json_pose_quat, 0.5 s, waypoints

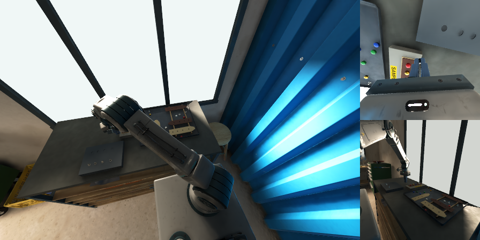R 549 437 84, 8 2 -100, -30 95 -1, 5. Base. Camera -2 132 770, 62 -15 -77, -24 -97 0
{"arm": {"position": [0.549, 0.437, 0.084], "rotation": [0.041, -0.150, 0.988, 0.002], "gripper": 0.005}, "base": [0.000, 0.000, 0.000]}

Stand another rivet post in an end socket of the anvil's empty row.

{"arm": {"position": [0.481, 0.570, 0.080], "rotation": [0.041, -0.178, 0.983, 0.004], "gripper": 0.000}}
